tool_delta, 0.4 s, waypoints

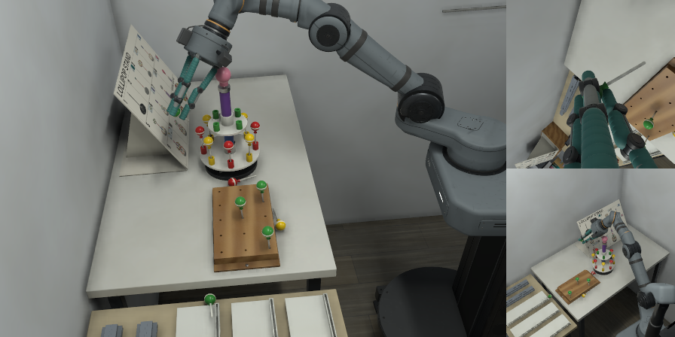R -212 657 1036, -49 74 -47, 12 59 80, 24. Base. Camera 906, -3 63 78, 100 4 0

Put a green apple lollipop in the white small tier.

R532530431531507510492 B500500500
